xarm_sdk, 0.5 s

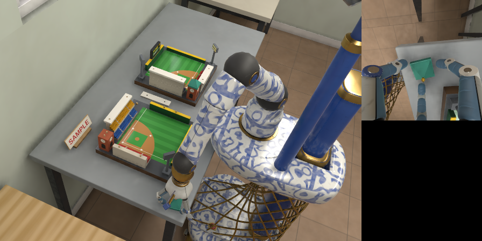R 244 382 843, 0 1 -100, 82 -58 0, 67, tips 0 -41 144, 36 21 144, -36 21 144. Base. Camera 129 961 1934, 17 -65 -74, -92 -37 12
arm.set_servo_cartesian([243.9, 382.5, 842.7, -179.7, -0.2, 54.6])
arm.set_gripper_position(400)
arm.move_thumb(0.0, -41.4, 143.9)
arm.move_index(36.0, 20.7, 143.8)
arm.move_middle(-35.9, 20.6, 143.9)
base.move(0.0, 0.0, 0.0)

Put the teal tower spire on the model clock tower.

arm.set_servo_cartesian([244.0, 383.2, 831.0, -179.7, -0.4, 54.6])
arm.set_gripper_position(402)
arm.move_index(35.7, 20.7, 143.3)
arm.move_middle(-35.9, 20.5, 144.0)
base.move(-0.2, -0.2, 0.0)
